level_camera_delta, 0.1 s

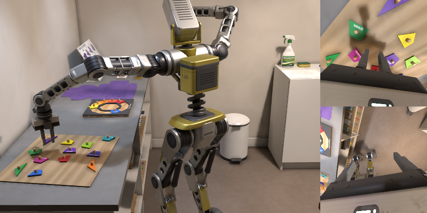R 129 439 2254, 0 100 0, 83 0 56, 110. L -539 724 1529, 0 100 1, 86 0 51, 28. Base. Camera 794, -1 35 94, 100 3 0

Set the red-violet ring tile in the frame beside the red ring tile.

R500500500 L486507454500505500500 B500500500
